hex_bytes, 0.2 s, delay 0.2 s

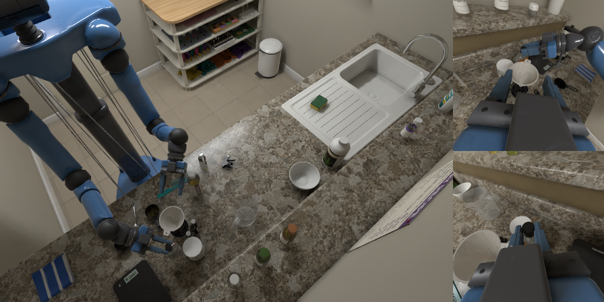R -274 1014 184, 86 47 -19, -22 0 -98, 26. L -263 941 385, -13 39 -91, -99 -4 12, 66. Base. Camera 1215, -4 86 52, 100 4 0

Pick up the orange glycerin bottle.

89B8C164B83081C7EBC9A78D9AA8C85A58DC8D74D9800800800
